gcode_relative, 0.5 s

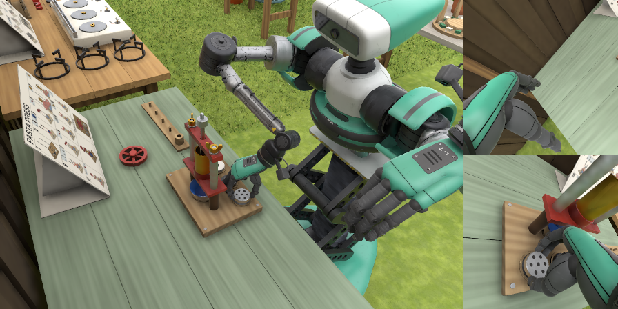R 427 -16 805, 3 0 -100, 86 -51 3, 43, tips 15 16 124, 24 73 125, 6 74 125, -10 43 56, -22 41 51. L 459 398 1185, 0 0 -100, -95 30 0, 96, tips 15 12 123, 21 -106 124, 4 -106 125, -13 -107 122, -28 -104 102. Base. Camera 836 561 1592, -40 -63 -67, -86 51 3

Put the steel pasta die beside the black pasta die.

T1 G91 G1 X0.2 Y-0.1 Z-5.1 A0.0 B0.0 C-0.7 S29.0
T1 M100 (thumb) -0.7 -13.6 2.6
T1 M100 (index) 1.0 7.0 1.2
T1 M100 (middle) 0.1 7.2 2.0
